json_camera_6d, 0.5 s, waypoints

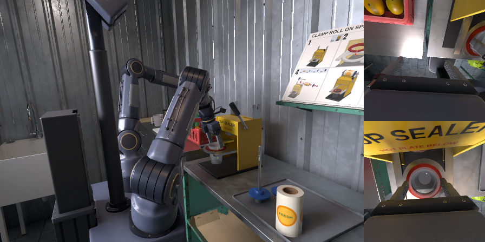R 170 110 1112, 31 90 30, 39 16 -90, 84. L 37 21 1260, 6 98 21, 40 17 -90, 110. Base. Camera 493, -6 -98 -21
{"right": {"position": [0.170, 0.110, 1.112], "rotation": [0.864, -0.400, 0.305, 0.395, 0.163, -0.904], "gripper": 0.084}, "left": {"position": [0.037, 0.021, 1.260], "rotation": [0.915, -0.139, 0.379, 0.399, 0.165, -0.902], "gripper": 0.110}, "base": [0.000, 0.000, 0.000]}

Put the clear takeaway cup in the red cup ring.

{"right": {"position": [0.170, 0.120, 1.113], "rotation": [0.864, -0.397, 0.311, 0.399, 0.162, -0.902], "gripper": 0.096}, "left": {"position": [0.037, 0.021, 1.260], "rotation": [0.911, -0.138, 0.389, 0.409, 0.165, -0.898], "gripper": 0.110}, "base": [0.000, 0.001, 0.000]}
